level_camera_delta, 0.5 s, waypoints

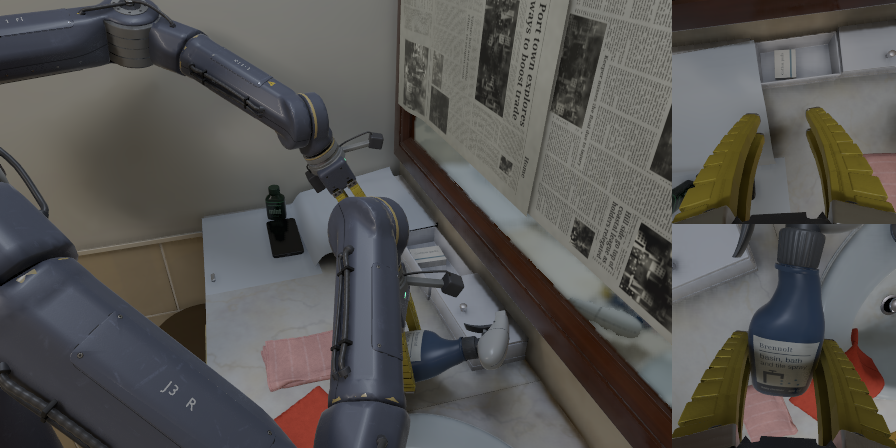R 80 585 523, 22 97 -4, -21 1 -98, 80. L 36 514 826, 46 88 11, 24 0 -97, 56. Camera 647, -2 54 84, 100 4 0

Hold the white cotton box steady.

R485484508498490460496 L500500500500500500499
